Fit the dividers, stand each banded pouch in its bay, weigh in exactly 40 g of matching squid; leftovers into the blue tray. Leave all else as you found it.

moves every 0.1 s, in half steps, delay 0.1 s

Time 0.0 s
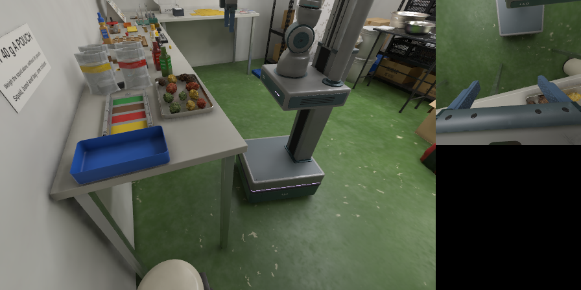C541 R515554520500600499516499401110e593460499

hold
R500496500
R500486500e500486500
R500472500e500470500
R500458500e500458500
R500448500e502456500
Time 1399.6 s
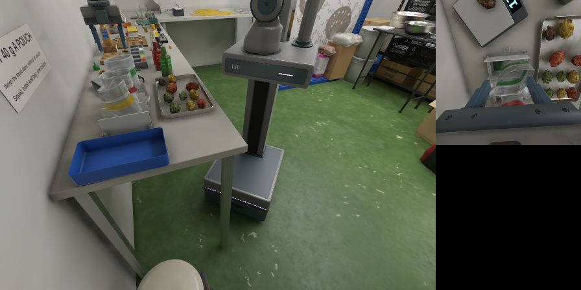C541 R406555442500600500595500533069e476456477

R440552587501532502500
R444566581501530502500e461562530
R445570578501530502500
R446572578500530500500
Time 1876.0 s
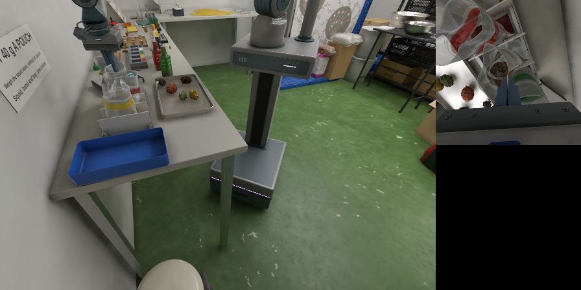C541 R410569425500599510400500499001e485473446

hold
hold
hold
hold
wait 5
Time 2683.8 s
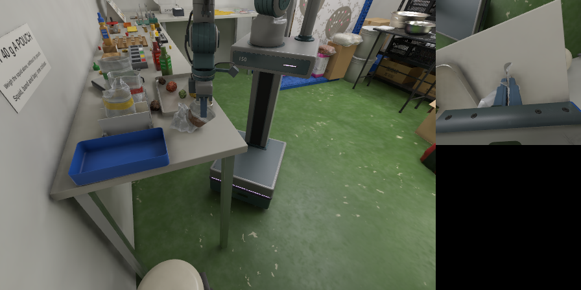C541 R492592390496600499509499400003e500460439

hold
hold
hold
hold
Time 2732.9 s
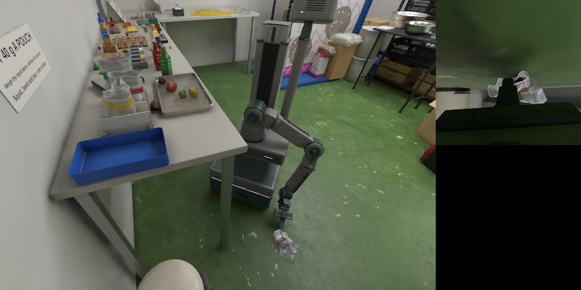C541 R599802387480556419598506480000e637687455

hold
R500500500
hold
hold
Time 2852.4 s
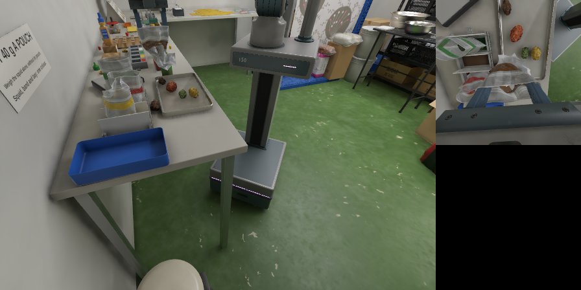C541 R449543433500600500594500535066e527444439

R501502498e517534444
Re515540442
Re516546440
R502500501e513552441
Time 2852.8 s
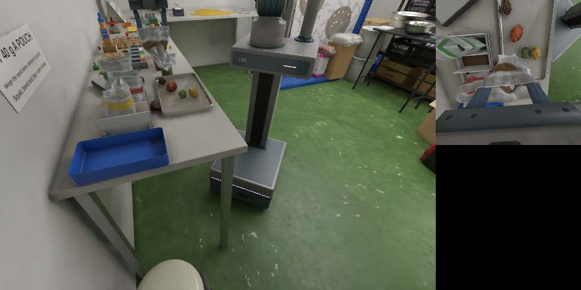C541 R449543433500600500594500535066e530451429

Re512550447
hold
R500500500
hold
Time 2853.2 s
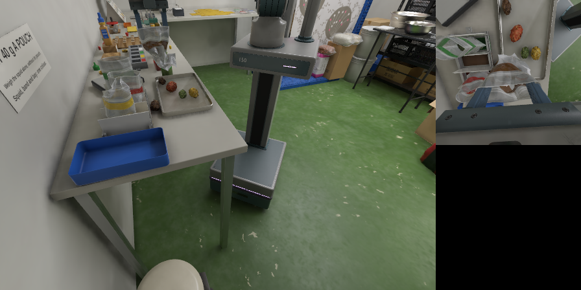C541 R450543433500600500594500535066e533459419

hold
hold
hold
hold
hold
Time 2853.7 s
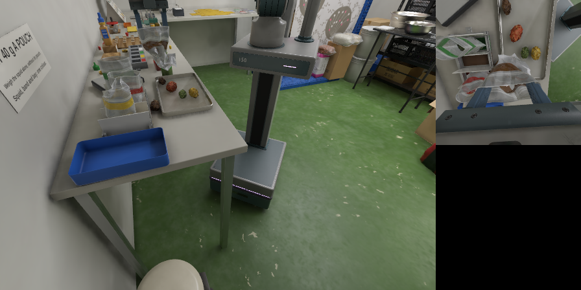C541 R450543433500600500594500535066e533459420

Re495478524
Re488454548
Re483444564
R498498501e482448566
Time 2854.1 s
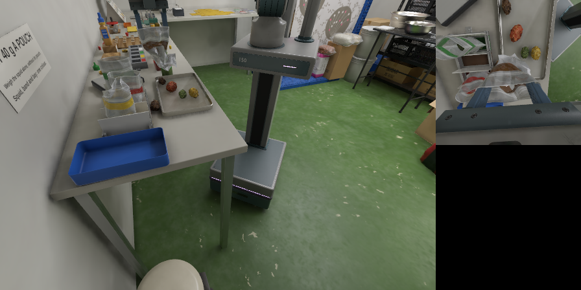C541 R450543433500600500594500535066e532455424

Re481456565
Re481460565
R499498502e480466561
Re478472558
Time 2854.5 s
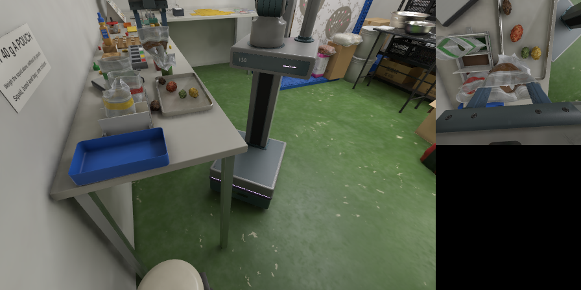C541 R449543433500600500594500535066e528446437

Re480476554
Re480480553
R499500502e479484550
Re479486548
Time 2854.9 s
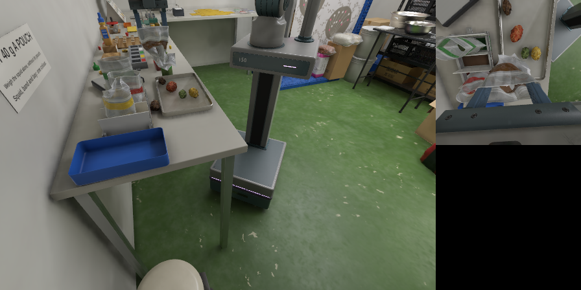C541 R449543433500600500594500535066e524440448

Re481488544
hold
hold
hold
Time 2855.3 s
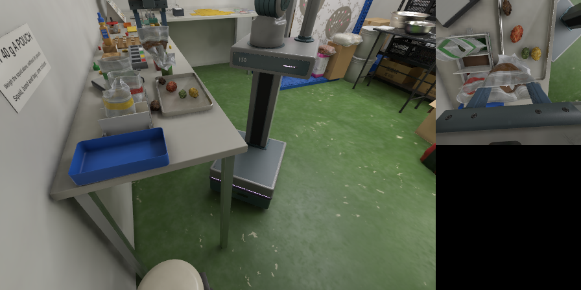C541 R449543433500600500594500535066e520438457

hold
hold
hold
R501502502e497498510
R502506507502496501500e494498513
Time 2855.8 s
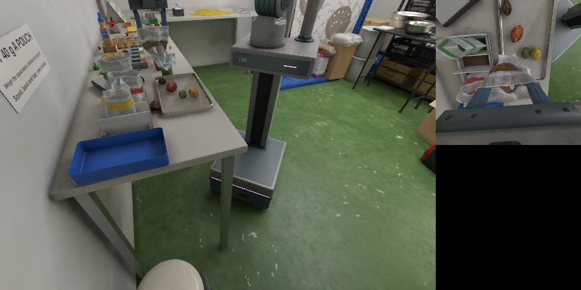C541 R449543433500600500594500535066e520438456

R500510513504490501500e491498516
R502516515506486502500e490498518
R503520520506482502500e487498523
R504520522505478504500e487496530
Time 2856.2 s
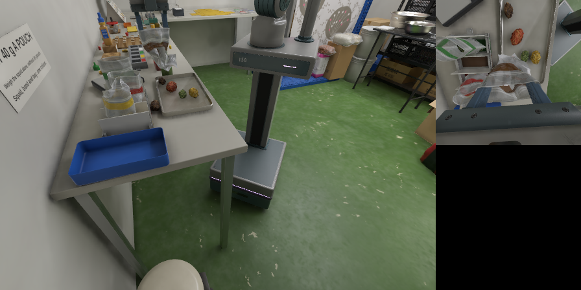C541 R450545435499600502591500541066e518438460

R503518520505474506500e487496536
R503516518504470507500e488494540
R502514513503466509500e489494543
R502510509503464511500e491494543
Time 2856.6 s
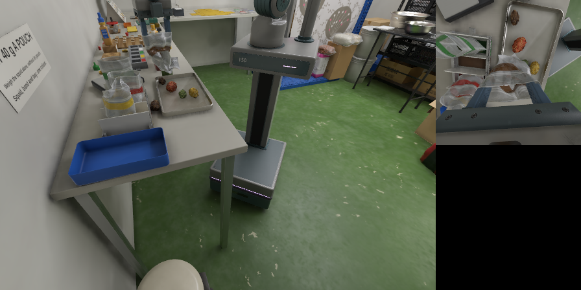C541 R450549439495600505583501556066e515437466

R499506504500462513500e493494546
R499498498500460515500e496492547
R498492493499458516500e503492547
R500486487497456518500e506492543
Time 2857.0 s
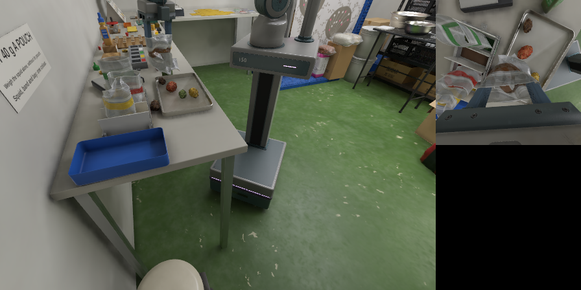C541 R451551440485599504564507576066e514436476

R501484484497458518500e508492542
R502480480497460518500e509492538
R502478478497462518500e513494535
R503476476497466518500e514494531
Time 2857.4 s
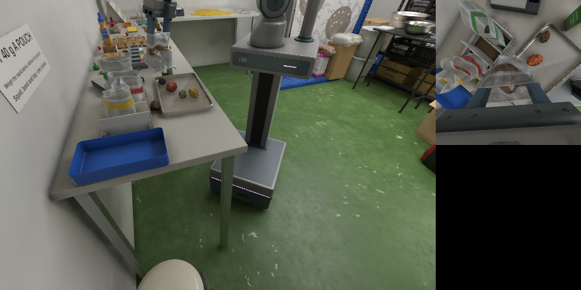C541 R451548436473596496537515592066e516434484

R504478478497470516500e513494527
R506480481498474514500e510496522
R505484485499478510500e509496517
R505488489500484508500e507498511
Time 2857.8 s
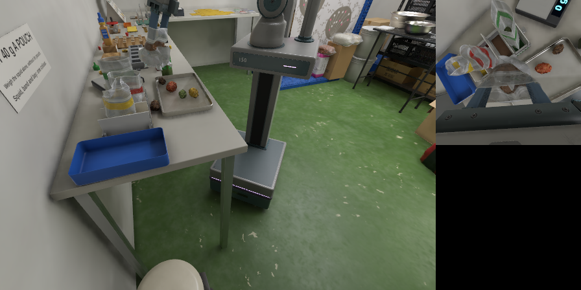C541 R452543432464592487514519597066e518433490

R502494492
R501496496499496502500
hold
hold
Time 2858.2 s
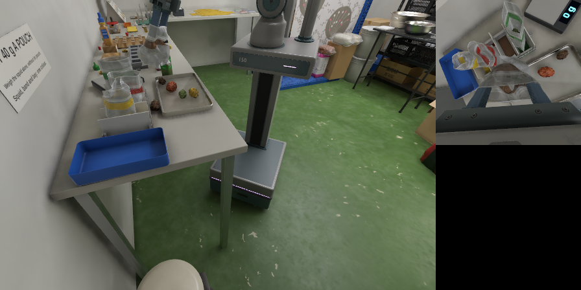C541 R452542430462591484506520598066e519433491

hold
hold
hold
hold
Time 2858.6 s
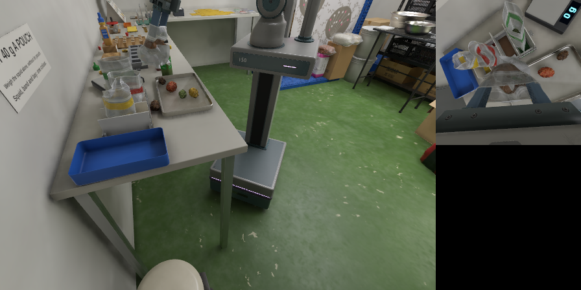C541 R452542430462591484505520598066e519432491

hold
hold
hold
hold
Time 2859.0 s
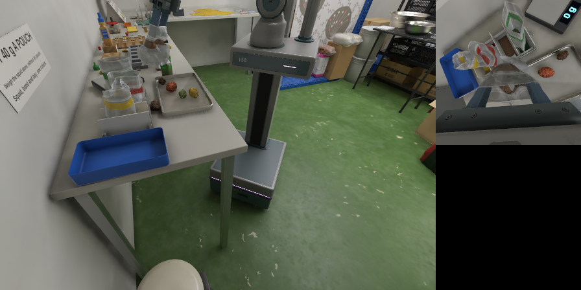C541 R452542430462591484506520598066e519432491

hold
hold
hold
hold
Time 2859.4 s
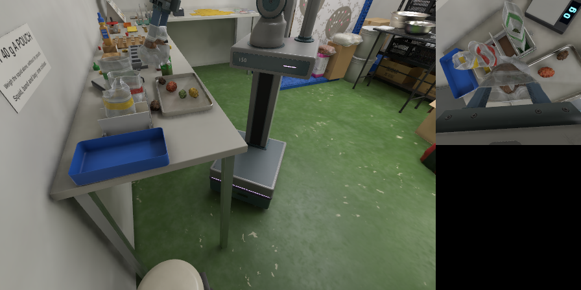C541 R452542430462591484506520598066e519432491

hold
hold
hold
hold
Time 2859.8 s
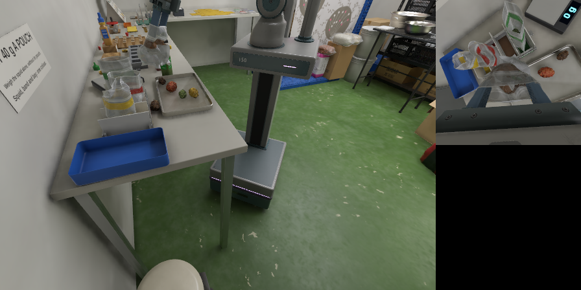C541 R452542430462591484506520598066e519432491

hold
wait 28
R483508493
R463516483
R441526474500502500500
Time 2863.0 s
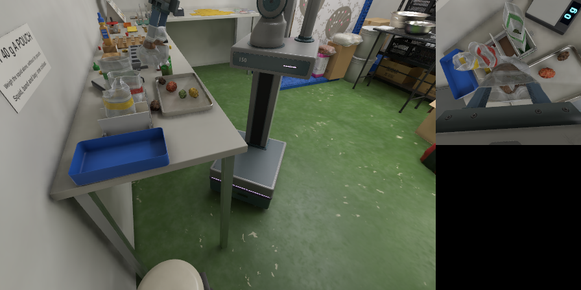C541 R450542429462591484506520598066e518433491

R428530468
R417538465
R411546463
R416548467
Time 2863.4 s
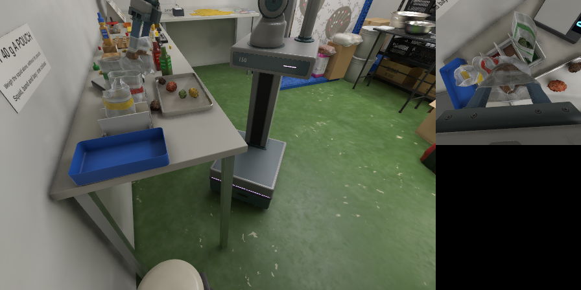C541 R435549423462591484506520598066e503441488

R429544473
R447534482
R460524486
R477512493
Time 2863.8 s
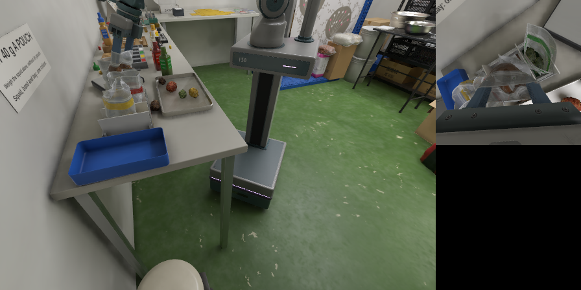C541 R422558417462591484506520598066e489453484

hold
hold
hold
hold
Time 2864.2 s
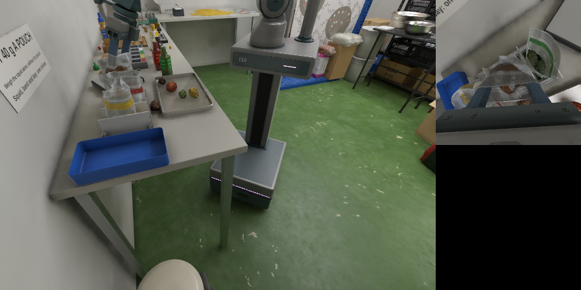C541 R420559417462591484506520598066e487455483

hold
hold
hold
hold
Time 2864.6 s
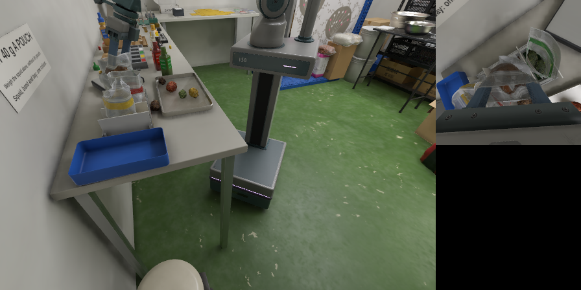C541 R420559417461591484506520598066e487455483

hold
hold
hold
hold
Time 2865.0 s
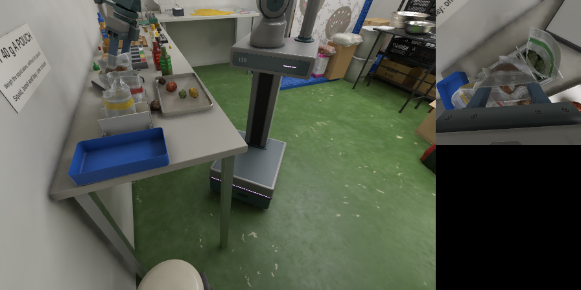C541 R420559417461591484506520598066e487455483

hold
hold
hold
hold
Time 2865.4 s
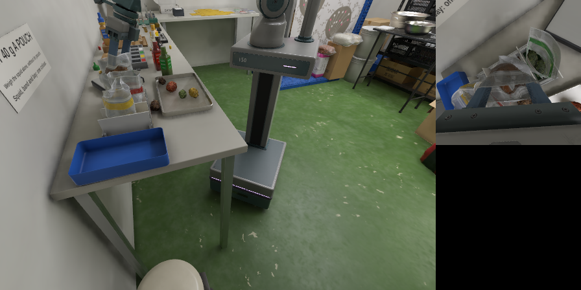C541 R420559417461591484506520598066e487455483

hold
hold
hold
hold
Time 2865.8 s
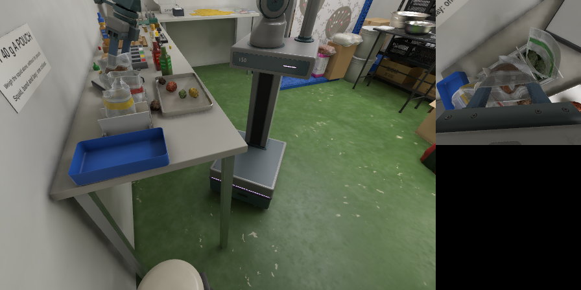C541 R420559417461591484506520598066e487455483

hold
hold
hold
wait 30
R499524504494500498500e488512511
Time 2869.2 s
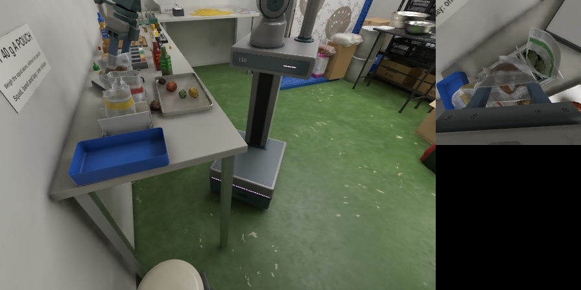C541 R420559417461591484506520598066e487455483

R498548508488500497500e477524514
R494568513485500495500e470532516
R492568512485500495500
R498562508488500497500
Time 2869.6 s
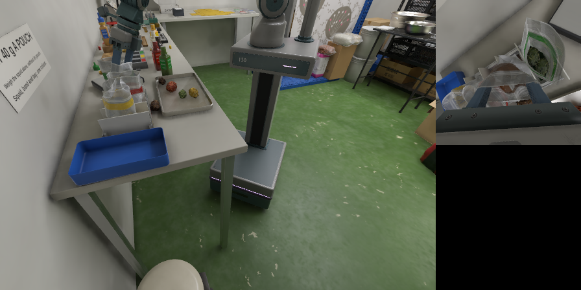C541 R419568418464590477507527596066e483459485

R499550504
R500528500498500499500
hold
hold
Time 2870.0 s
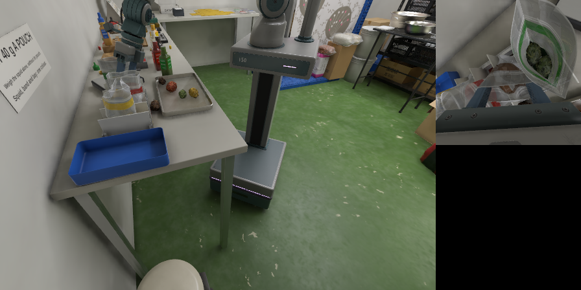C541 R419577419465590473507531595066e479464485

hold
hold
hold
hold
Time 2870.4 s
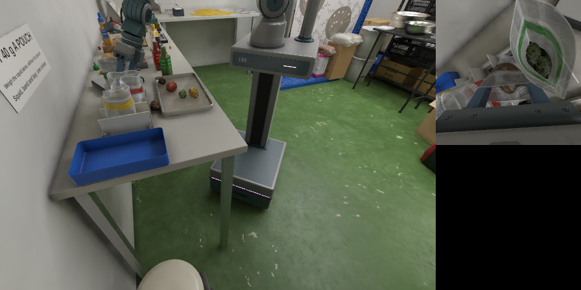C541 R419577419465590473508531595066e479464485

hold
hold
hold
hold
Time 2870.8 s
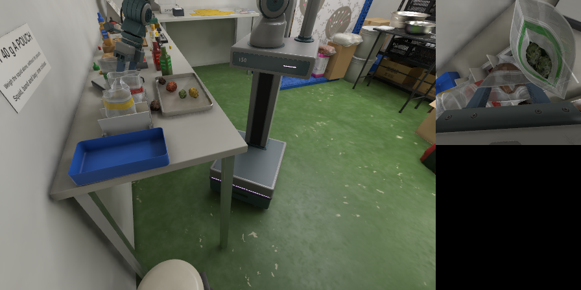C541 R419577419465590473508531595066e479464485

hold
hold
hold
hold
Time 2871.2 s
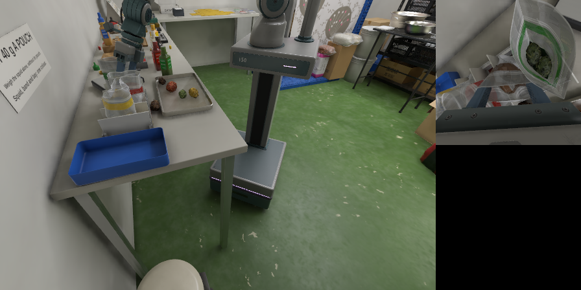C541 R419577419465590473507531595066e479464485

hold
hold
hold
hold
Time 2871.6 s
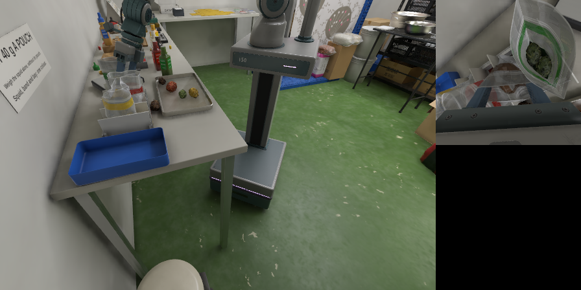C541 R419577419465590473508531595066e479464485

hold
hold
hold
hold
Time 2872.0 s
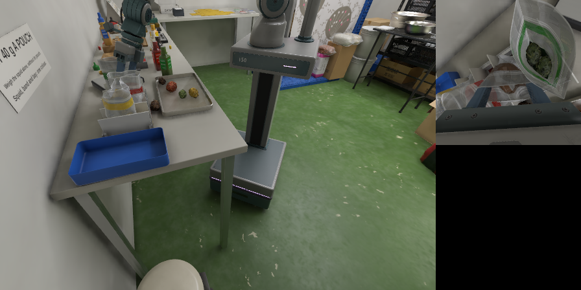C541 R419577419465590473508531595066e479464485

hold
hold
hold
hold
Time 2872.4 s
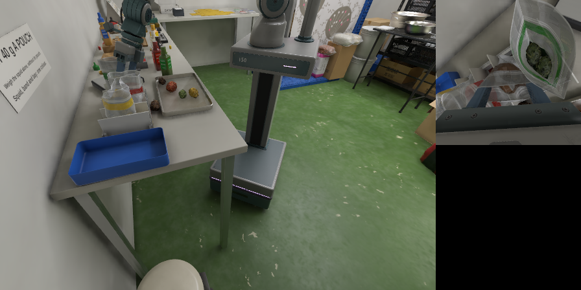C541 R419577419465590473508531595066e479464485

hold
hold
hold
hold
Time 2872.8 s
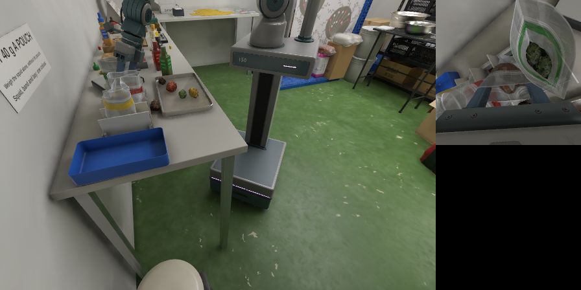C541 R419577419465590473508531595066e479464485

hold
hold
hold
hold
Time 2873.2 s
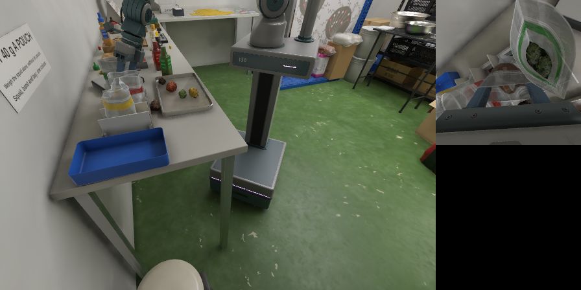C541 R419577419465590473508531595066e479464485

hold
hold
hold
hold
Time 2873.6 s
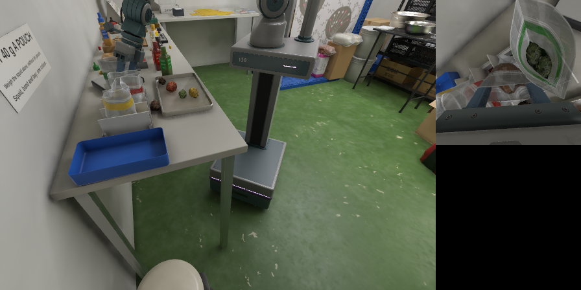C541 R419577419465590473508531595066e479464485

hold
hold
hold
hold
